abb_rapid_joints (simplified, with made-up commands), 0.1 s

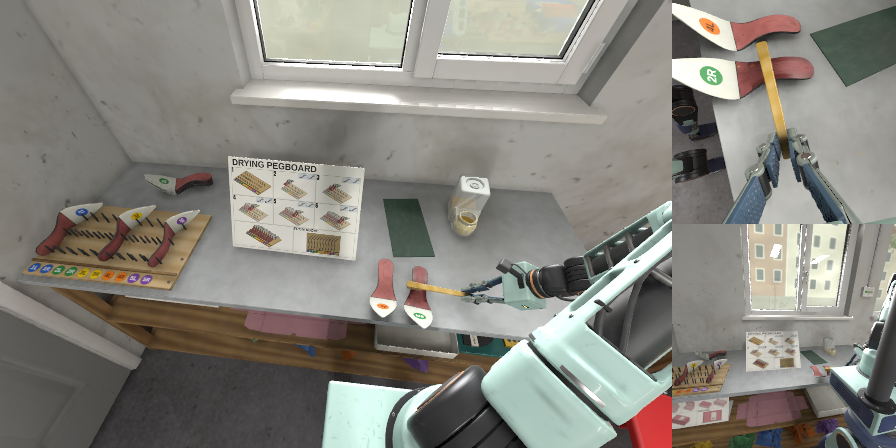R joints 52 49 5 113 45 37 5, 394 -195 50, 25 44 -86, 97 -12 22, 13. Torso joints 409. Base. Head 6 49. Camera -2 143 762, 66 7 -75, 10 -99 0
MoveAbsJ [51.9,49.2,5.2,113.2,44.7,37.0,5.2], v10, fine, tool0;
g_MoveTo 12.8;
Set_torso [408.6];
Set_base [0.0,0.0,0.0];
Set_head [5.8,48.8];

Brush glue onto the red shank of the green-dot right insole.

MoveAbsJ [51.5,49.1,6.4,114.8,46.0,35.2,4.7], v150, fine, tool0;
g_MoveTo 9.8;
Set_base [0.0,-0.1,0.0];
Set_head [5.6,48.7];
